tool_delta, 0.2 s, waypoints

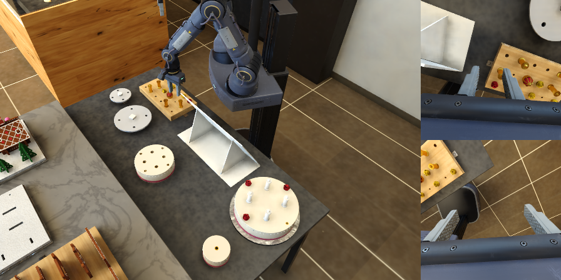R -274 843 1733, 0 100 0, -23 0 97, 110. L -171 1017 1221, 0 100 0, -81 0 59, 39. Base. Camera 1235, 0 75 66, 100 0 0

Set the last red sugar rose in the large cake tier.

R500500500 L404527537500499503500 B500500500
